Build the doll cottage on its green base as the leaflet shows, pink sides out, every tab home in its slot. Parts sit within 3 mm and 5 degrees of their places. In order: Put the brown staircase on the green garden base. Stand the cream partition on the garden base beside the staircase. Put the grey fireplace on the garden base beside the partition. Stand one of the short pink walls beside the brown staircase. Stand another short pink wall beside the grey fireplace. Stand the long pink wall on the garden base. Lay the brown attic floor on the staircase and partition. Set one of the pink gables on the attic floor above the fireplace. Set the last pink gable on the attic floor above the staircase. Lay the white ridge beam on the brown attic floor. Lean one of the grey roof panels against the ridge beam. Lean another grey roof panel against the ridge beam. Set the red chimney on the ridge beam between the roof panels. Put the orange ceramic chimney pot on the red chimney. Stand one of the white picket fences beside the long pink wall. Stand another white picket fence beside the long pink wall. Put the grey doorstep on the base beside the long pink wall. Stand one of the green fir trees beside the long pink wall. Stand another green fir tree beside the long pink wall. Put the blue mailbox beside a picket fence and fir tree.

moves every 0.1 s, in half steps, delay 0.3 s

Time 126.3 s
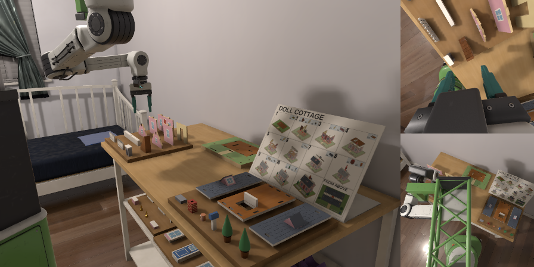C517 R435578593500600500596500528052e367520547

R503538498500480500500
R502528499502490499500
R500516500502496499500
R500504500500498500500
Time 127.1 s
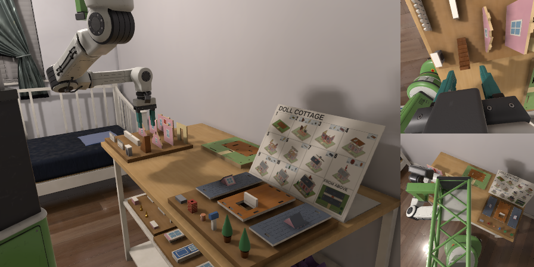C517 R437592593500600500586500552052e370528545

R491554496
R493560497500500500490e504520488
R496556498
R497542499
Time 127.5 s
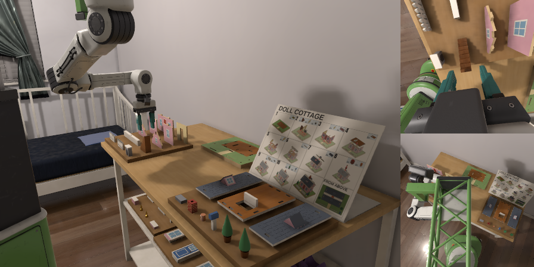C517 R436598592500600500586500552052e370531543

R500522500
hold
hold
R500498500500500500460
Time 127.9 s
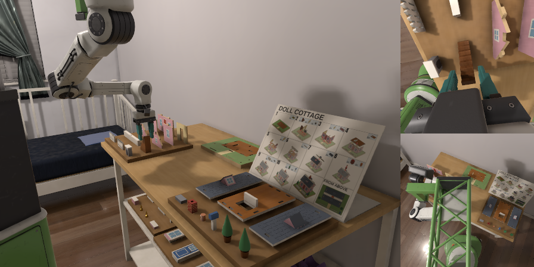C517 R435609592500600500586500552042e372535541

R500498500500500500460
R500500500500500500467
hold
hold
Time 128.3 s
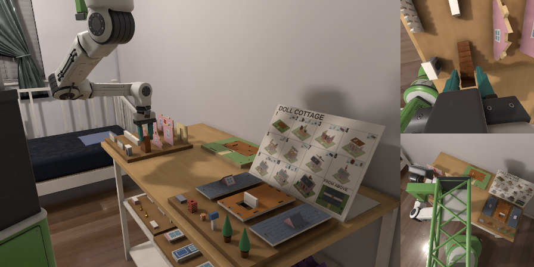C517 R435609592500600500586500552029e372535542

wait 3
R499484498
R502466499
R508446497500504500500
R517436494500510500500
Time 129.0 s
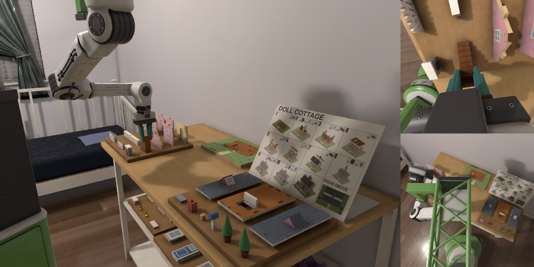C517 R435608592500600500586500552028e371534542

R543440482500520500500e506472532
R569452475500530500500e522478545
R583466471500536500500e537488555
R589478472500538500500e548496557
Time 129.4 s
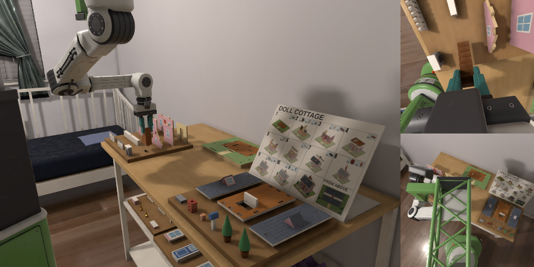C517 R440596590500600500589500545028e371530545

R592488477500540500500e559498560
R595492482500540500500
R596496487500538500500
R596498491500538500500
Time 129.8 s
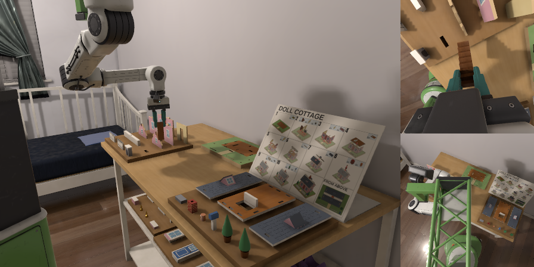C517 R459590584500600500598500518028e381528558

R597500495499538498500
R597500500499538498500e588492549
R597500507502540499500e590486545
R596500513502540499500e593486538
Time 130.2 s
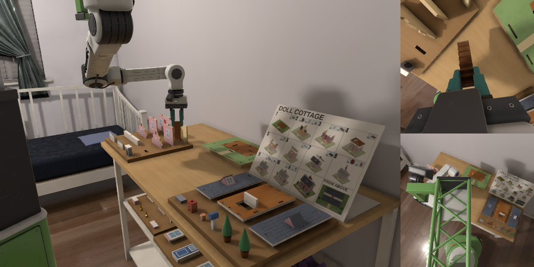C517 R477590582499600500600501493028e394528567

R594500518502538499500e591486532
R593502524500538500500e591484528
R592502529499538498500e594484521
R591502532501538497500e592484515
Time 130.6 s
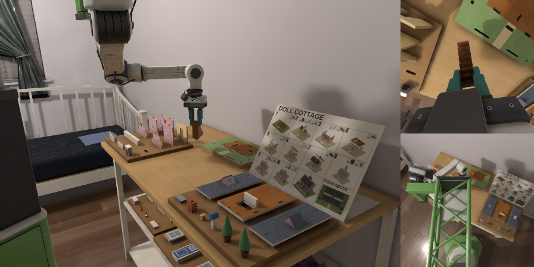C517 R500590585499600500592500461028e418525578

R588506539502540499500e591484509
R586512542502540499500e594484502
R581518546502538499500
R574524545502536499500
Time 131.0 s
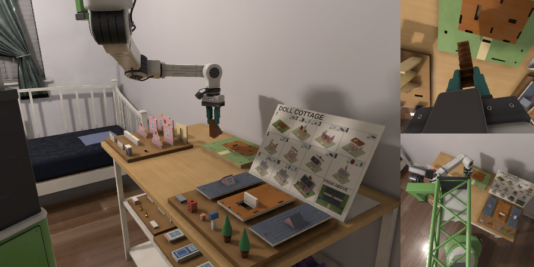C517 R518591590500600499579500439028e434523581

R561534540502530499500
R544540531502522499500
R525538520502514499500
R509530511502508499500
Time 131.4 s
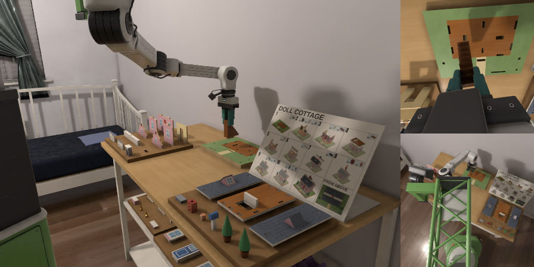C517 R535596600499600499559500420028e455520580

R500516504
R499504503
hold
hold
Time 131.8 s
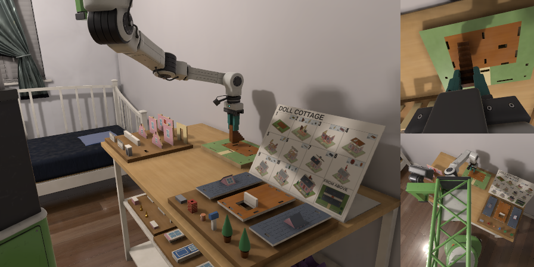C517 R540603603500600500551500414028e465522576

R500504500
R500508500
R500512500
R500516500
R500518500
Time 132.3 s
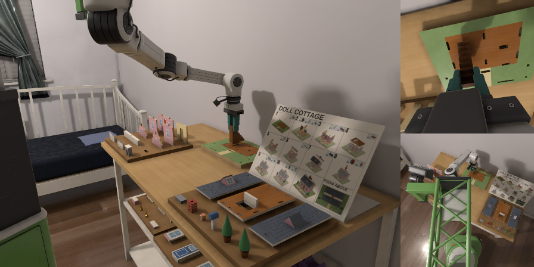C517 R540604603500600500552500414028e466523575

R500518500
hold
R500502500
hold
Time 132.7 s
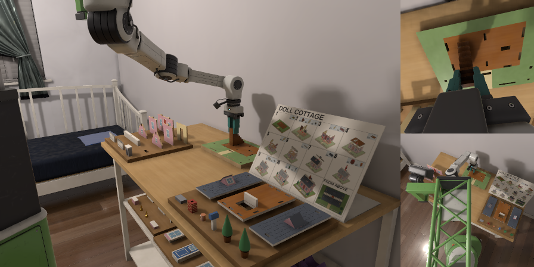C517 R540608603500600500552500414028e467524574

hold
R500502500500500500517
hold
hold
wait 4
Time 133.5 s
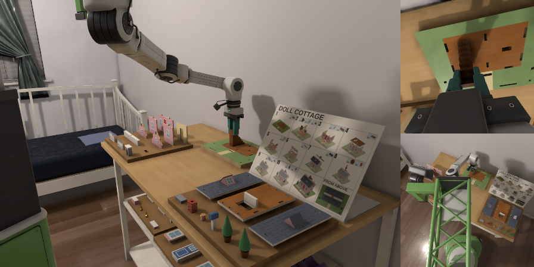C517 R540608603500600500552500414034e467525574

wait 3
R500478500
R497456499
R486442504500510500500e470470524
R475442509500520500500
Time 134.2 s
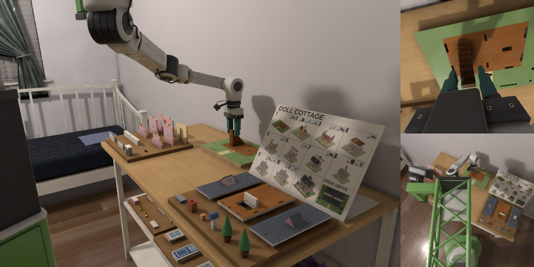C517 R540608603500600500552500414045e467524574

R462452515500528500500
R455470515500534500500
R450482518500536500500
R450486518498536501486
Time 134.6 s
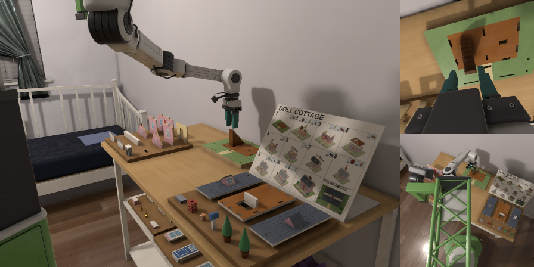C517 R536597605500600500543500410045e458519579

R448488519498536501500
R448490519500536500500e453488511
R448492519500536500500
R448494519500536500500
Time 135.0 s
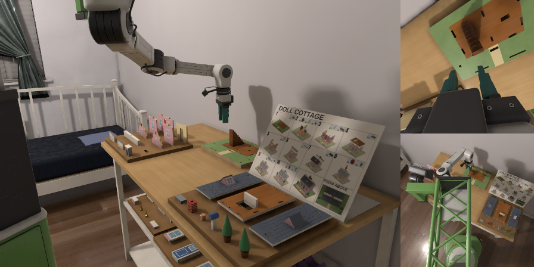C517 R527593608500600500521500402045e450518582

R447496517500536500500
R445494518500536500500
R446496520498536501500
R448498519498536501500
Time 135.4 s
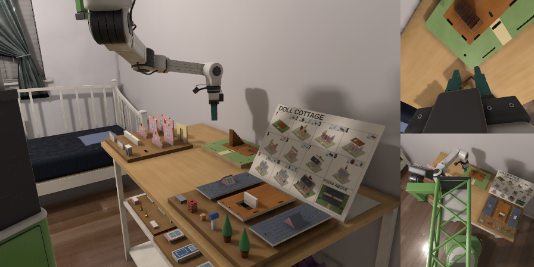C517 R514591613500600500490500400031e437516584

R448498519500536500500e458490501
R448496519500536500500e458488501
R446498520500538500500e458492498
R448500519500538500500e459494495
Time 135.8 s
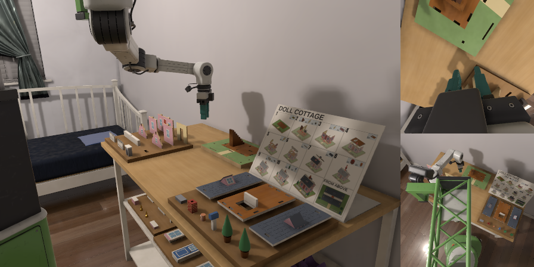C517 R503591617500600500464500407031e428515584

R448502519500536500500e461494494
R448504519500536500500
R448506519500536500500
R450508518500534500500
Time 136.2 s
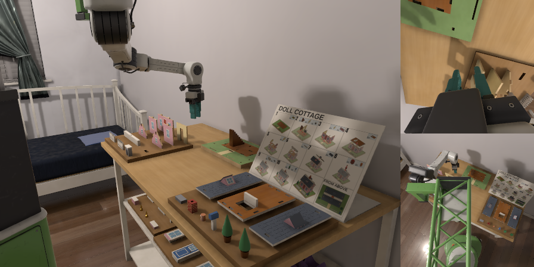C517 R492590621500600500440500420031e419513583

R455512515500530500500
R463516512500524500500
R473520510500516500500
R484520505500510500500
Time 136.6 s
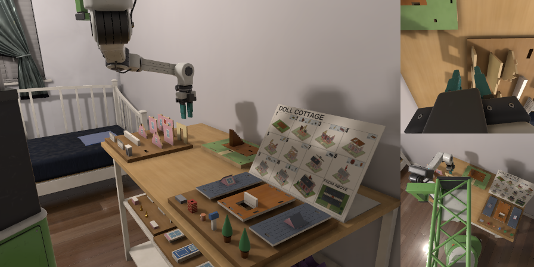C517 R481592625500600500421500439031e413514581

R494514502
hold
hold
R500498500
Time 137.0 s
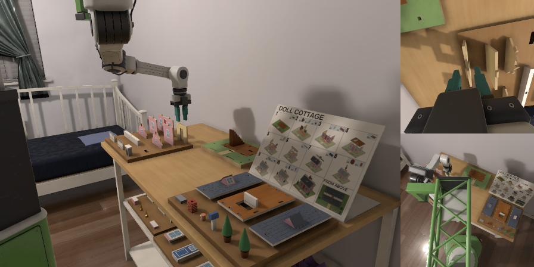C517 R476596627500600500415500448031e411515580

hold
hold
hold
R500498500
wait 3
R500518500
R500538500500502500490
R502546499e514518496
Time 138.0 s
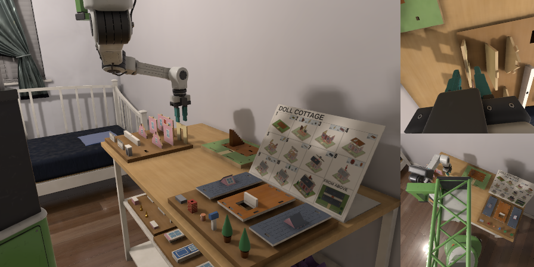C517 R476596627500600500415500448031e411515580

R502538499e512514497
R502522499
hold
R500500500
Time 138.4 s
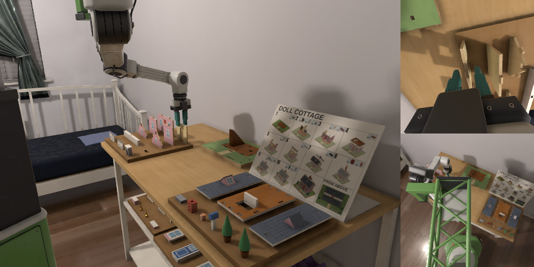C517 R476604627500600500414500448031e414519580

R500500500500500500480
hold
hold
hold
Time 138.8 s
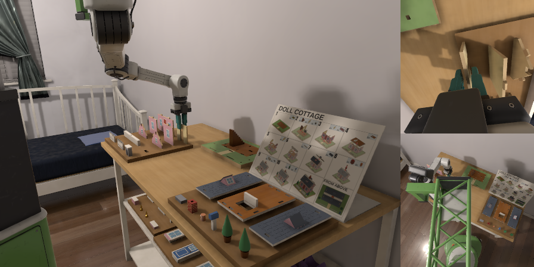C517 R476606627500600500414500448016e414520579

hold
hold
R500484500500498500500
R502466499500496500500
R505450497500490500500
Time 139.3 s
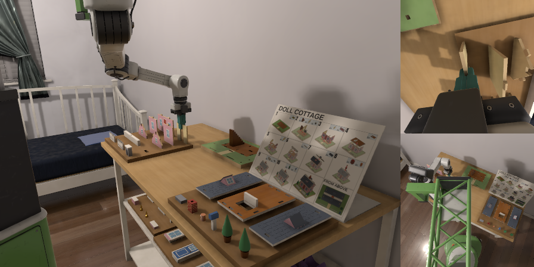C517 R476606627500600500414500448005e414520579

R515442493500484500500
R527440487500476500500
R539442483500468500500e511470514
R550450478500464500500
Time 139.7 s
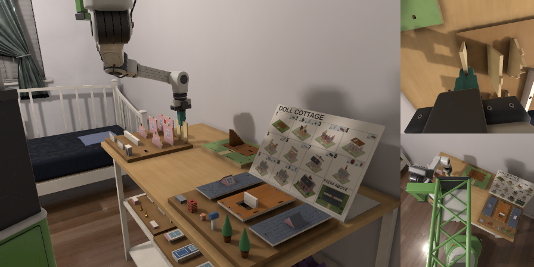C517 R477598627500600500417500444005e412516580

R558456475500464500500
R563464472498464501500
R564470471498464501500
R566474470500462500500e544490510
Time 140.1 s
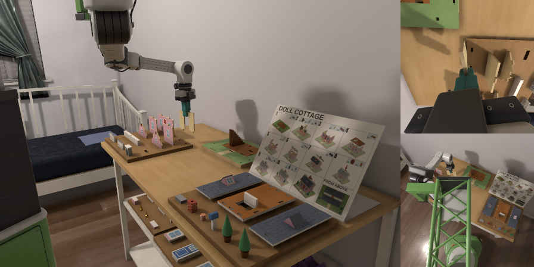C517 R486587623500600500433500426005e416511583

R566478470500462500500e546490509
R568480469500464500500e549494507
R570482468500464500500e553498504
R569484470500464500500e553498502
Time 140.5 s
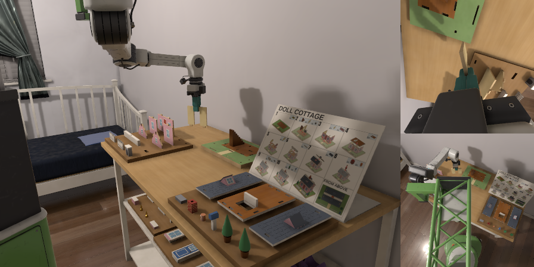C517 R500580616500600500456500410005e426509585

R569484470500464500500e558496501
R570486468500464500500e557494500
R570486468500464500500
R569488470500462500500
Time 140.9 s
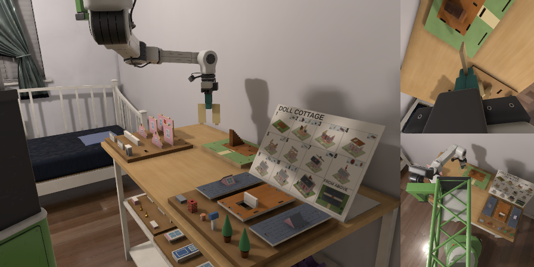C517 R514577610500600500481500402005e438508586

R569490470502462499500
R570496468502464499500
R570504468499464498500
R568514469499464498500
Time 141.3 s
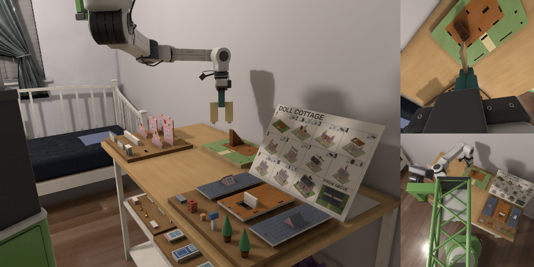C517 R528574604500600500506500400005e448508585

R563526472502464499500e563508479
R552550477502466499500e554516477
R537572484500470500500
R519586493500482500500
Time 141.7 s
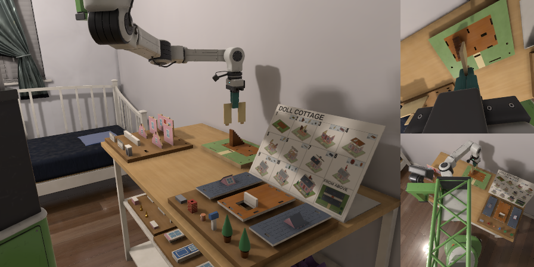C517 R544576597500600500536500407005e465510581

R506584498
R499572498
R497552499
R498528501
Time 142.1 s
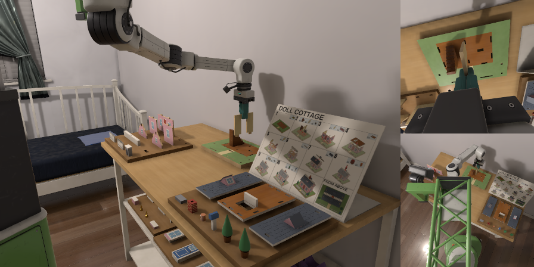C517 R551592594500600500552500414005e472518575

hold
hold
hold
R499500498
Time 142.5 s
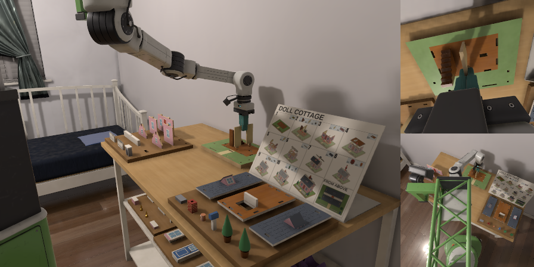C517 R551601594500600500551500414005e474521573

hold
R499508498
R500516500
R500518500
R500516500
R500510500
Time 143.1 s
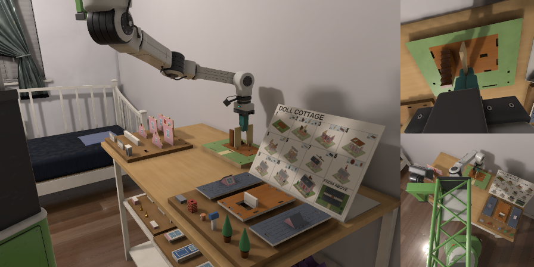C517 R551603594500600500551500414005e474522572

hold
hold
R500502500500500500517
hold
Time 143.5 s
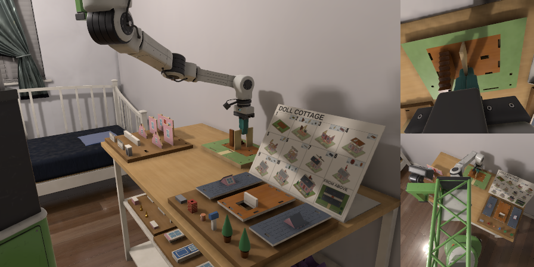C517 R551605594500600500551500414005e475523571

hold
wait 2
R499498498
hold
hold
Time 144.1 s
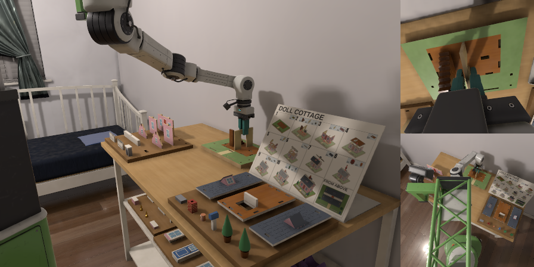C517 R551606594500600500551500414022e475523571

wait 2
R500476500
R496454500e486476519
R476440499e458470531
R449440494
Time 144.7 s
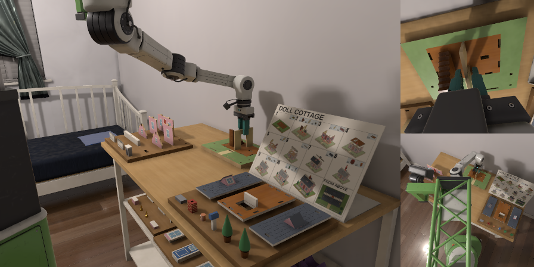C517 R551605593500600500551500414022e474523572

R419456492
R398480492
R386496492e382508520
R385502490498500501540e384506512
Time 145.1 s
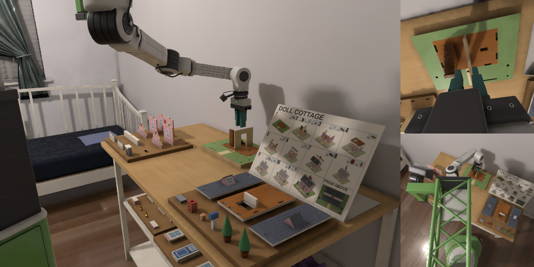C517 R545594593500600501551500414022e466518577

R385506490498500501540e386508504
R386510489498500501540e390510494
R386510489498500501540e390508487
R386510489498500501540e390504480
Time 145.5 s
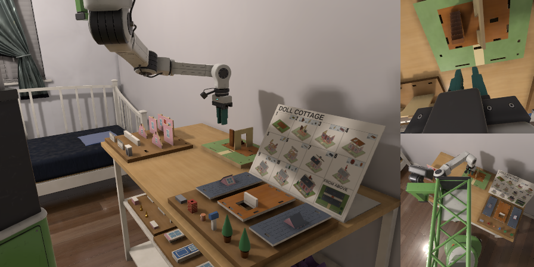C517 R520592591501600501551500414022e435520582

R385512490498498501538e393502473
R386512492e394498468
R388510491
R388508491
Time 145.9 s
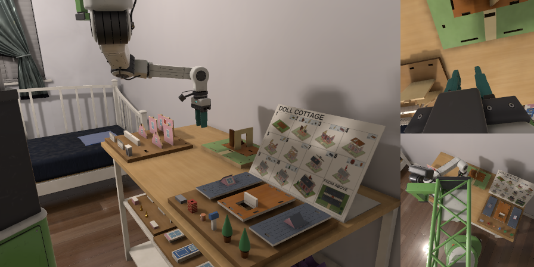C517 R495594589501600500552500414042e411521578

R388510491
R388510491
R388510491e412478444
R388510491
